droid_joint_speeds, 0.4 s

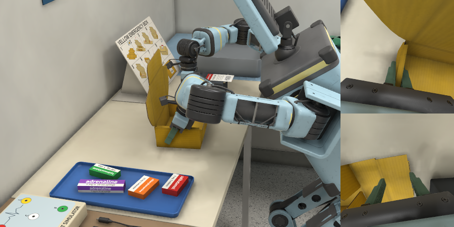R joints 136 53 -100 107 -79 83 -127, 505 -253 884, 0 11 -99, -1 -99 -11, 60. L joints 145 31 -112 119 -108 71 -88, 523 105 882, 48 -1 -88, -1 -100 1, 9. Torso joints 317. Base. Camera 223 1590 1690, 17 -89 -42, -98 -17 -4

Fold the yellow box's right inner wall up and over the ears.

[0.02, 0.05, -0.04, -0.05, 0.01, 0.00, -0.10, 0.46, 0.00, 0.00, 0.00, 0.00, 0.00, 0.00, 0.00, 1.00, 0.002, 0.000, 0.000, 0.000]
